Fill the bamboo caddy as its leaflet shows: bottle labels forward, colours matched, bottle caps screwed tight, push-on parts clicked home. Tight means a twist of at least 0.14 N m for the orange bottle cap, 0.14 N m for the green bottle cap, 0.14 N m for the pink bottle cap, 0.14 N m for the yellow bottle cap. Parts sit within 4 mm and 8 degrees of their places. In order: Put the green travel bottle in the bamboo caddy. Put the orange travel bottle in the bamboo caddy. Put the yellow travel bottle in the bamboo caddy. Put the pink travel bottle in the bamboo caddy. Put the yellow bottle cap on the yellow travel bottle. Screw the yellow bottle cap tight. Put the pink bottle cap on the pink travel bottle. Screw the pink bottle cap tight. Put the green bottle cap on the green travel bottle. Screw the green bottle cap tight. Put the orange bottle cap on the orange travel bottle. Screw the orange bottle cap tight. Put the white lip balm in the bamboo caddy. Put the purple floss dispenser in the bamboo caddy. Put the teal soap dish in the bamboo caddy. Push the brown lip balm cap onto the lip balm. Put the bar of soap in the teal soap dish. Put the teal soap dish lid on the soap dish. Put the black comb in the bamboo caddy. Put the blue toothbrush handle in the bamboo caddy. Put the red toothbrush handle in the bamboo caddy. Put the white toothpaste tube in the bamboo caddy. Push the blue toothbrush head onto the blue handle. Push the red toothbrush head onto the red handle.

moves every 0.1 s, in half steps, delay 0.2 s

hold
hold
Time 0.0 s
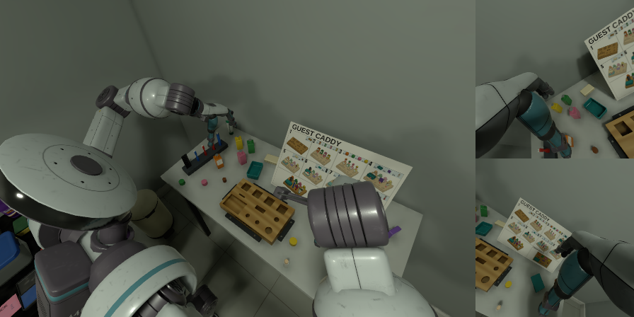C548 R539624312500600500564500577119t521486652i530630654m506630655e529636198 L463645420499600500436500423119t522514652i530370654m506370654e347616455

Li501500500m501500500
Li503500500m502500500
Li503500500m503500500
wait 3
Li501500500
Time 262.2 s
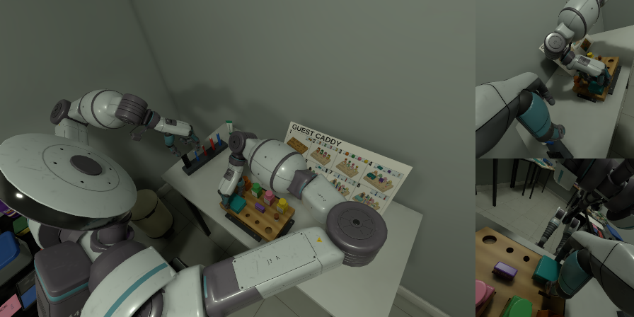C548 R469690367499600499432499426032t522524653i521597655m509556578e547626302 L427649403500600500403500474035t522480653i521404655m509446593e299619443

Rt500512498i501487498
Rt500512498i501488499
Rt500509499i501491500 L499502502500502500500t500498500i500502500
R500500500t501503500i501497500 L491512513498514499500t499495500i500505500
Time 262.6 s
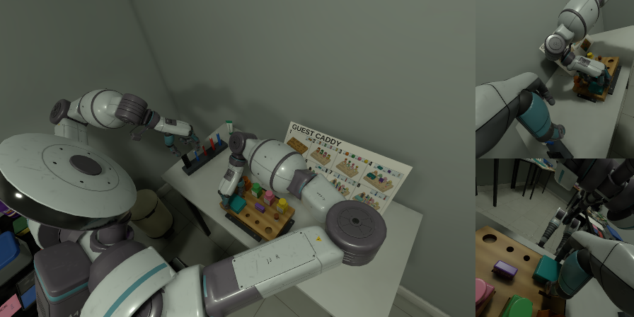C548 R469690367499600499433499426032t522524653i521597654m509556578e547626302 L427649403500600500403500474035t522480653i521404655m509446593e299619443

Rt501500500i501500500 L481524526497528498500t500492500i501508500
R497500501t500499500 L467540543495544497500t500490500i501510500
Ri500501500 L458550552496556495500t500501500i500501500
Rt500499500 L454554558496562492500t500494499i501507499m500500498
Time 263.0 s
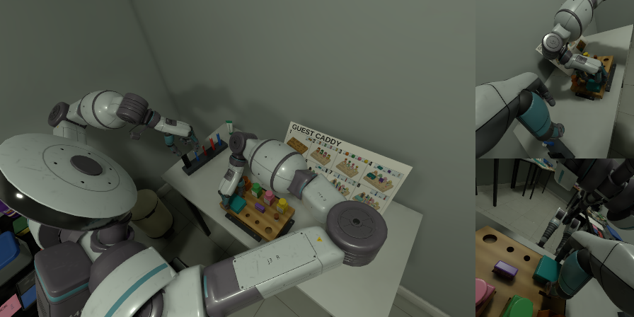C548 R469690367499600499432499426034t522523653i522598655m509556578e547626302 L425652406500600499401500488025t522474653i522411655m509446593e290625439

Rt500497500i500503500 L456554559496562492500t499500500i500502500m499500500
Rt500491500i500506500m500499504 L456556559496562492500t500497500i500504500
R502500501i500505500m500498509 L459554554497560493500t500497501m500500501
R502498501t500495500i500502500m500498509 L467544546499550494500t500496500i500502500
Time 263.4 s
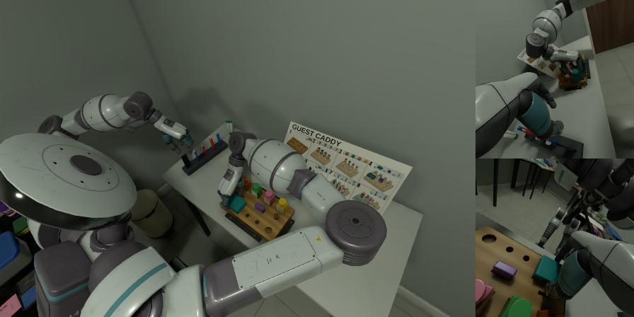C548 R469690367499600499433499426038t522520653i522600655m509556579e547626302 L416663418505600495405506530019t521470653i523416654m508446592e278633432

R500494500i500499500m500500508 L476532532499536497500t500496499i500504499
R501486498500502500500i500498500m500500506 L487516516498518499500t501488497i502513497m500500497
R507474493500508500500 Lt500499500i500500501m500499500
R523458479500522500500 L500500500t500497500i500501500m500500499
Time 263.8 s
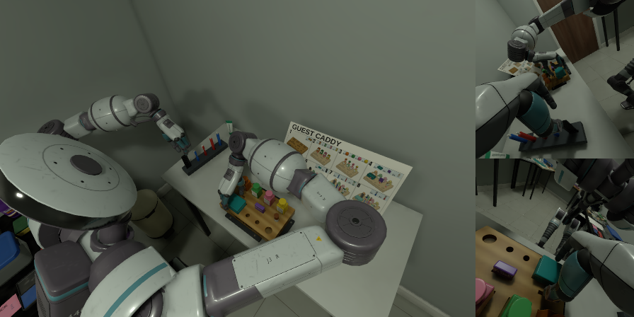C548 R469690368499600499433499426045t522513653i522604655m509554589e547625302 L410671425507599492418510557014t521467653i523418654m509446593e278635431

R543450464500540500500e518476404 Lt499505502i499493502m500500502
R567450446500562500500e522480351
R580454433500576500500e517488319
R586458428500582500500e504500303 Li500499500e499492502
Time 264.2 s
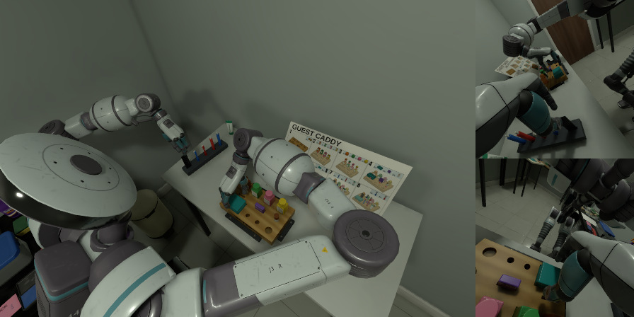C548 R475681363500600499419499441044t522513653i522602655m509554592e551621283 L409671426507599492420511559011t521464653i523420655m509446592e278635431

R586458428500584500500e487506306
R587458426498584499500e473516309
R589458424498586499500e459524316
R591460424500588500500e444530324
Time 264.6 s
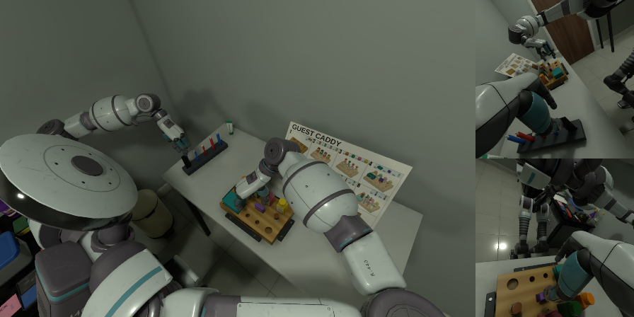C548 R493672348500600499400500496044t522513653i522602655m509554592e549622243 L409671426507599492420511559013t521466654i523418655m509446593e278634431

R593458425501590498500
R592458422501590498500
R592456422501590498500
R592456422500590500500
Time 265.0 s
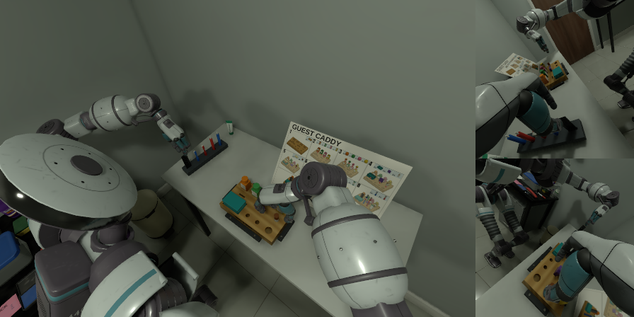C548 R511664333500600500417500556044t522513653i522602655m509554592e536630209 L409671426507599492420511559014t521466654i523418655m509446593e278634431

R592456422500590500500
R590458425499586497500
R585460429499582497500
R565468445499564497500
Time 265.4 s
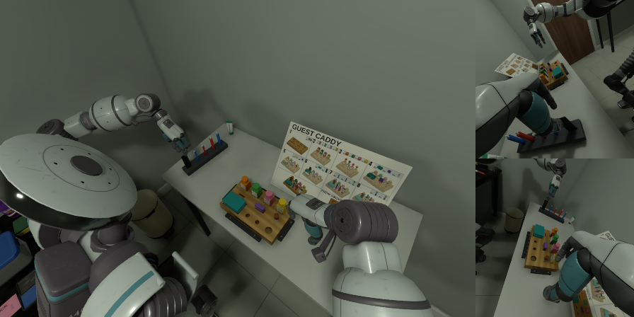C548 R530655317499600500468499595044t522513653i522602655m509554592e521639188 L409671426507599492420511559014t521466654i523418655m509446593e278634431

R543478464499542497500
R523490484498522496500
R509496497
hold
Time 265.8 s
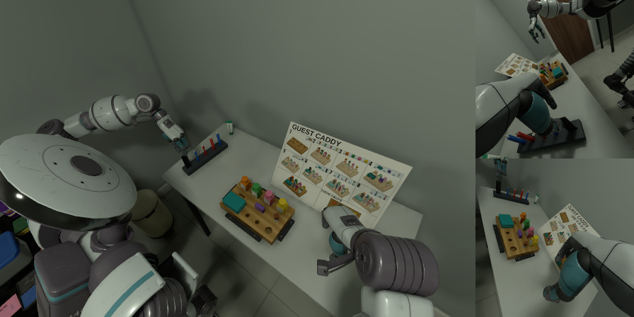C548 R541649307499600501506499600044t522513653i522602655m509554592e515641182 L409671426507599492420511559014t521466654i523418655m509446593e278634431

hold
L500508500502502501500t500497500i500502500
L500518500t500494500i500505500
L500532500t500493500i500506500
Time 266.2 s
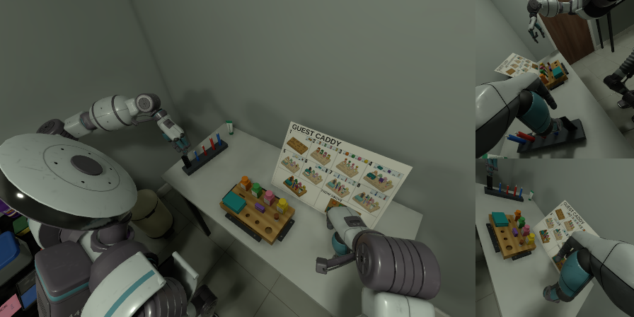C548 R542649307500600500509500600044t522513653i522602655m509554592e515641182 L409671426507599492420510559013t521466654i523418655m509446593e278634431

L500540500t500494500i500506500
L500538500t500494500i501506500
L500528500t500494500i501506500
L500516500t500494500i501506500
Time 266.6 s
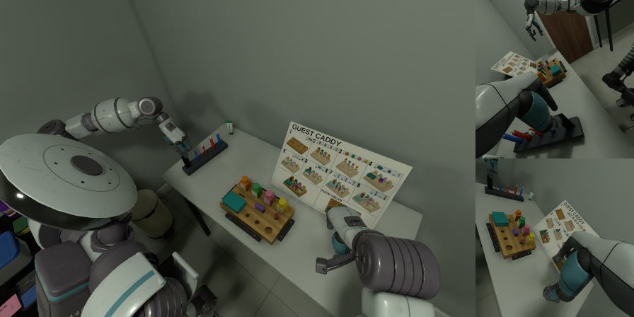C548 R542649307501600500509500600044t522513653i522602655m509554592e515641182 L409678426506600492420510560002t521458654i524425655m509446593e278636431

Lt500494500i501506500
Li500505500
Lt501495498i501505498m500500499
Lt501491496i501510496m500500496
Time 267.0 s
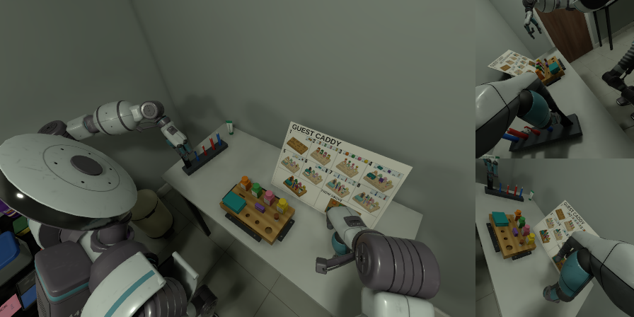C548 R542649307501600500509500600044t522513653i522602655m509554592e515641182 L409681426506600492420510560000t521453654i525430656m509446593e277636431

Lt501488495i502512495
Lm500500496
L500496500t501488496i502512496m500500496
L501484498m500500496
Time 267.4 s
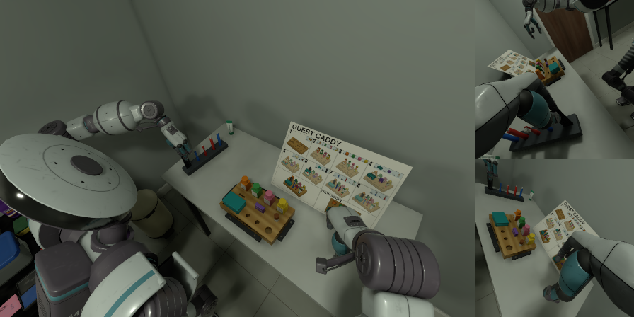C548 R542649307501600500509500600044t522513653i522602655m509554592e515641182 L409681426506600492420510560000t521452653i525432655m509446589e277636431

L506466494500502500500m500500496
L523440484502514501500
L544422469502526501500m500500496
L572430449502542501500
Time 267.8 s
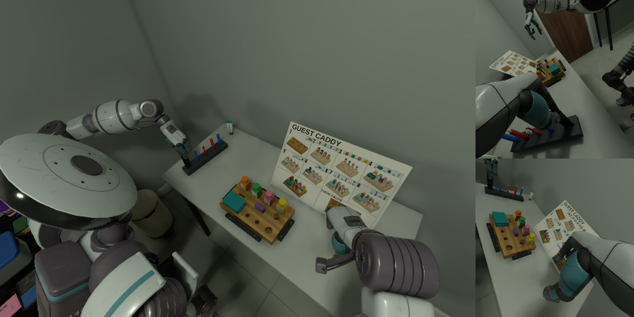C548 R542649307501600500509500600044t522513653i522602655m509554592e515641182 L410676425506600492421510560000t521452653i525432655m509446584e280635433

L593450432502556501500m500500497e646476580
L604476423502564501500m500499497e673478579
L604492423501564503500e679478566
L604500423501564503500e686480552
